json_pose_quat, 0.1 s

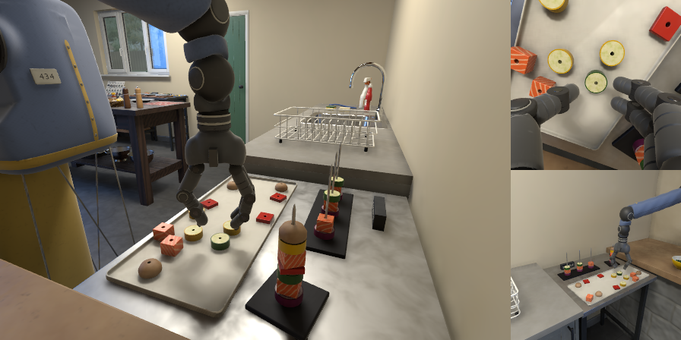R 728 -226 72, 1 0 -100, 95 30 1, 45, tips 0 -34 177, 15 33 178, -15 33 178. Camera 916 -664 340, -24 91 -34, 97 25 1
{"arm": {"position": [0.728, -0.226, 0.072], "rotation": [0.002, 0.591, 0.807, 0.002], "gripper": 0.045, "thumb": [0.000, -0.034, 0.177], "index": [0.015, 0.033, 0.178], "middle": [-0.015, 0.033, 0.178]}}

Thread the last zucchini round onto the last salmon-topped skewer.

{"arm": {"position": [0.728, -0.226, 0.068], "rotation": [0.001, 0.597, 0.802, 0.000], "index": [0.015, 0.032, 0.178]}}
